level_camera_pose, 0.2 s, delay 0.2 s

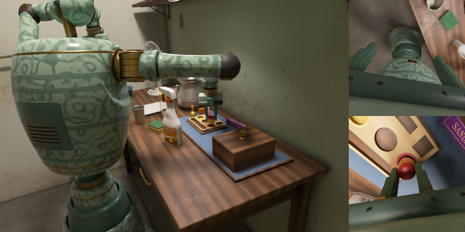R 139 482 1086, 0 100 0, 99 0 -16, 32. L -375 171 1169, 0 100 0, 95 0 -30, 110. Base. Camera 560, -4 39 92, 100 9 0
R535620522500600500599500484032 L406543542500600500595500470110 B500500500

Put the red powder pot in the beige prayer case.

R535622522500600501599500484030
